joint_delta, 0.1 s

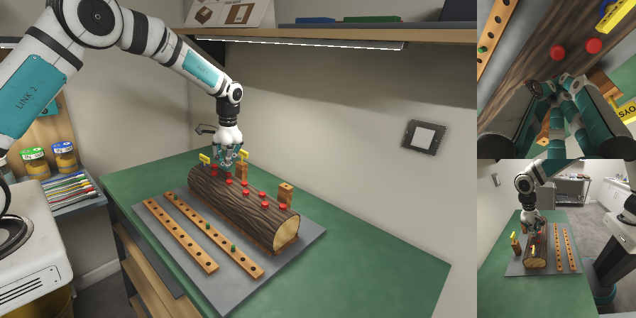R joints -5 37 84 0 59 19, 670 59 162, 0 0 -100, 97 -24 0, 0, tips 0 -9 148, 11 -8 148, 4 0 148, -3 6 150, -7 -3 151. Torso joints 719. Base. Camera 164 -538 561, 62 66 -43, 74 -67 4

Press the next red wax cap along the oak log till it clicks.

R506514495499489495543t500526483i467515474m477475475r521469473l538513472 B500500500
